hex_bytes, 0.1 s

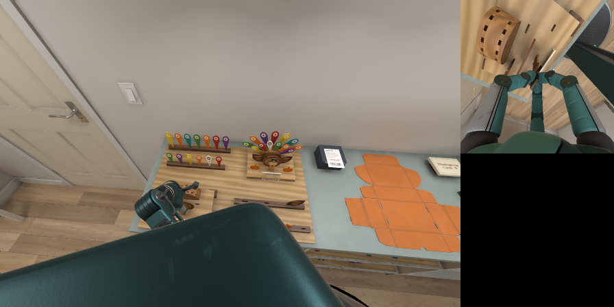R -204 709 262, 0 100 3, -9 3 -100, 0, tips 0 -11 152, 5 3 149, -6 3 150. Base. Head 73 54. Camera 849, 0 80 59, 100 0 0

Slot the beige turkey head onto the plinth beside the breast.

80A7FB81F7EF7E480FCAE8008008008008008007F980D807800800800800800
